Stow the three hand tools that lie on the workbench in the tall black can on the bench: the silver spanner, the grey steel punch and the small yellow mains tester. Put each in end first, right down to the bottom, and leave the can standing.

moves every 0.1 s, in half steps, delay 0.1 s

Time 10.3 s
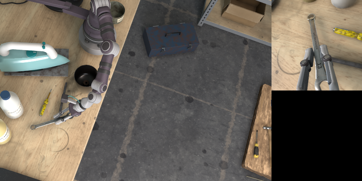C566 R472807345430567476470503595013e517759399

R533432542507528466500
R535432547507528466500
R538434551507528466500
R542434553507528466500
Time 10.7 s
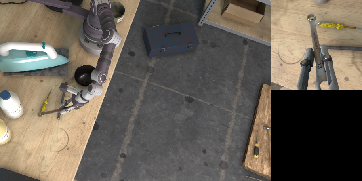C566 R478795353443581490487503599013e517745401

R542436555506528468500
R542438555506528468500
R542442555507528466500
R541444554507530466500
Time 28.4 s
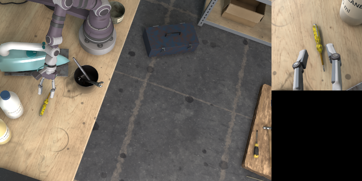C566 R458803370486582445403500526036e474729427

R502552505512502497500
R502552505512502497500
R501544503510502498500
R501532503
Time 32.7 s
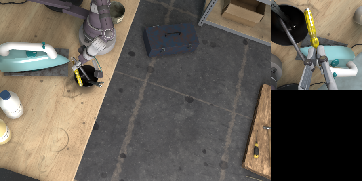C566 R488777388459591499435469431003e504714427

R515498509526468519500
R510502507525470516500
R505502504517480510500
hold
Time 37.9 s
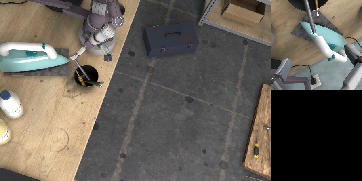C566 R488775404446584505457478412092e509711439

done
